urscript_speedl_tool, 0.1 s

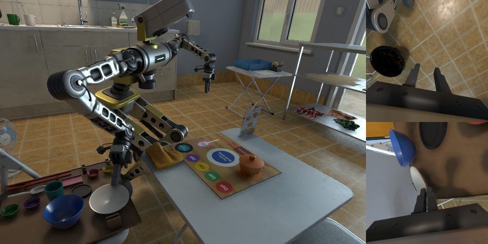R -217 524 615, 1 54 -84, 0 84 54, 5. L 180 414 1438, 0 100 0, 36 0 93, 36. Base. Camera 1012, 2 41 91, 100 -4 0

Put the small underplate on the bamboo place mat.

speedl(in_tool([0.000, 0.001, 0.000, 0.05, -0.01, 0.01]), a=5) # right
rq_move(255) # right
speedl(in_tool([0.000, 0.000, 0.000, 0.00, 0.00, 0.00]), a=5) # left
rq_move(172) # left
set_base([0.000, 0.000, 0.00])
